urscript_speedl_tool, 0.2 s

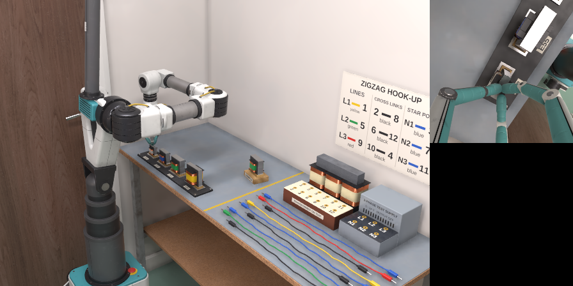R -280 960 2099, 0 100 0, -81 0 -59, 3, tips 0 -5 200, 4 4 200, -11 6 199. Base. Camera 1837, 0 42 91, 100 0 0

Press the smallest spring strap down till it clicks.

speedl(in_tool([-0.003, 0.000, 0.009, 0.00, -0.01, -0.04]), a=5)
rq_move(255)
set_thumb([0.000, 0.000, 0.000])
set_index([0.000, 0.000, 0.000])
set_middle([0.012, -0.006, -0.002])
set_base([0.000, 0.000, 0.00])
